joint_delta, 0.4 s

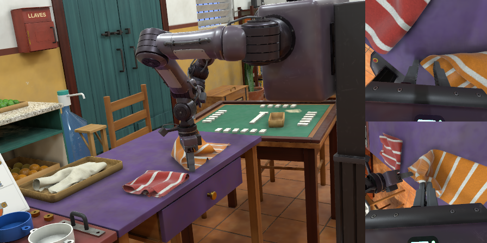R joints 100 34 -123 76 -40 45 -62, 561 -112 940, -14 58 -80, 41 -70 -58, 2. L joints 94 14 -126 91 -55 2 32, 457 60 816, 1 0 -100, 71 -70 1, 30. Torso joints 754. Base. Camera -427 1213 1341, 60 -77 -24, -80 -59 -11

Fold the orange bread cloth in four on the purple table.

R499499500498500502499499 L493496498491504499496500
